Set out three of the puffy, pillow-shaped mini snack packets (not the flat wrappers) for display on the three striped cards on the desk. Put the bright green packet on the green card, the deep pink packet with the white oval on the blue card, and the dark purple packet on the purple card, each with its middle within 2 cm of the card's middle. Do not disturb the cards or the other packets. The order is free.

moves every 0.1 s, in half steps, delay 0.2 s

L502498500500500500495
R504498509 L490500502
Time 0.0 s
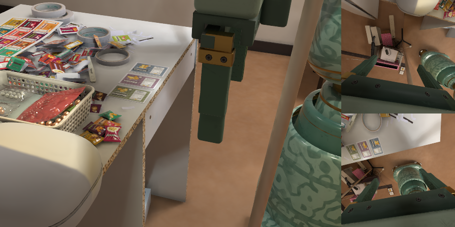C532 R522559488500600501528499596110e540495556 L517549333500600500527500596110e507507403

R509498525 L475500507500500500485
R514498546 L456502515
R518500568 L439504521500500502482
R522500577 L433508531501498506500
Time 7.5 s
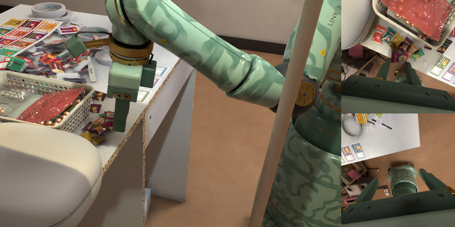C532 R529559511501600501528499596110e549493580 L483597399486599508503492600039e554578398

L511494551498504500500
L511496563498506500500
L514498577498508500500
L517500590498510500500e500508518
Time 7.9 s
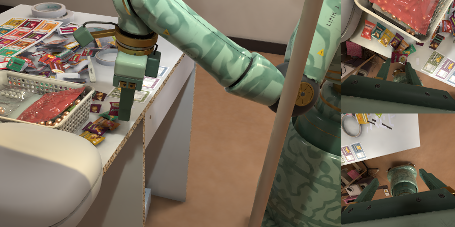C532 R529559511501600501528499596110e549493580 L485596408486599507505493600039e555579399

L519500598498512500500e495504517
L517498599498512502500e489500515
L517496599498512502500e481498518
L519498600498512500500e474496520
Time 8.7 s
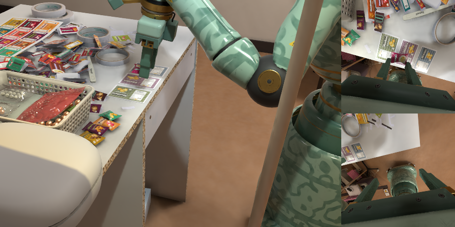C532 R529559512501600501528499596110e549493580 L492597451485599504521499598039e549579407

L512514567500508500500
L508526547500506500500
L505534525
L504532507
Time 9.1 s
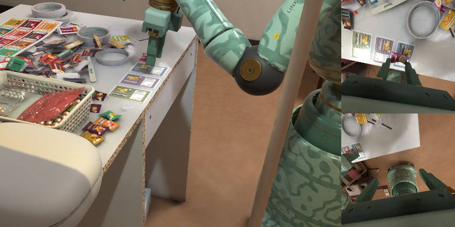C532 R529559512501600501528499596110e549493580 L495599467486599504528501596039e545579417

L502520502
L500506500498500502500
hold
hold
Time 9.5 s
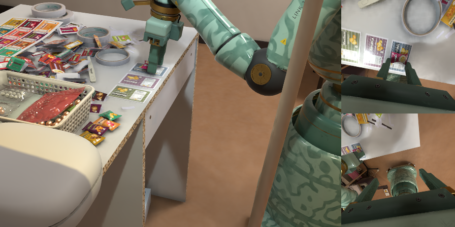C532 R529559512501600501528499596110e549493580 L496605469485599504528501596039e552583425

L502498500
L502498500500500500510
hold
hold
hold
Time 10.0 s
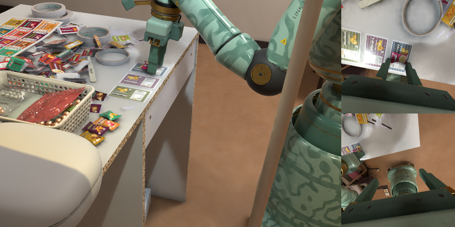C532 R529559512501600501528499596110e549493580 L496605469485599503528501596049e552583425

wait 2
L502478500
L501456496500500500497
L498450482e446466446
L493456465502502500493e449462433
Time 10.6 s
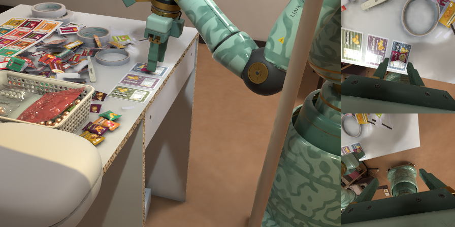C532 R529559512501600501528499596110e549493580 L496601469485599503528501596049e550582423

L482472443502506500500
L472488424502508500492
L465494411500508500500
L464496405500508500492
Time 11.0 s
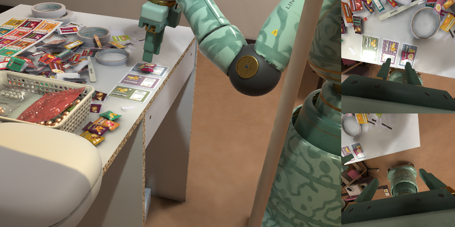C532 R529559512501600501528499596110e549494580 L493594459484599504531501595031e541576411

L463496402500506500500e513490454
L463496402498506502492e509488457
L463494402498508502500e509488463
L463494404500508502493e504488469
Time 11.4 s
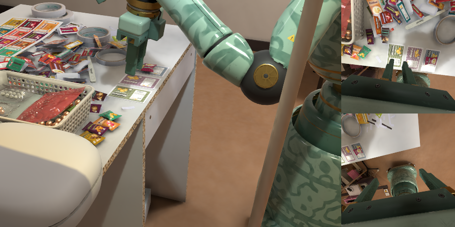C532 R529559512501600500528499596110e549493580 L484593438484599506536500593015e545575402

L463496404500508502500
L464496405498508502494e497490484
L468498417498506502500e493494495
L474506434500504500500e491500508
